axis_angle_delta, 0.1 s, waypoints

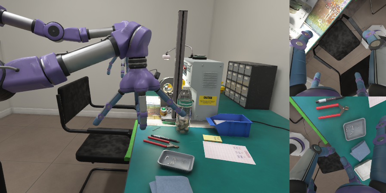R 614 -520 898, 6 -8 -99, -29 -95 6, 30, tips 0 -25 179, 144 0 160, 0 24 178, -146 0 157. L 779 99 976, 0 0 -100, -48 -88 0, 195, tips 0 110 179, 110 0 179, 0 -110 179, -110 0 179. Camera 366 -1048 1140, 42 87 -25, 90 -43 3

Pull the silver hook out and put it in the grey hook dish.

done
